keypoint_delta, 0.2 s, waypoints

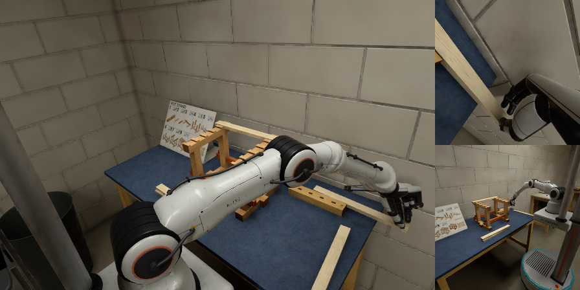R 612 778 728, 31 91 -29, 69 0 73, 19, tips 20 45 175, 34 90 178, 8 81 176, -14 60 80, -32 59 73. Base. Camera 804, -5 47 88, 100 10 0

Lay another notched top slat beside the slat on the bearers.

R500501501476500473523500524t501479501i500511500m501518502r500497509l502496507 B500500500
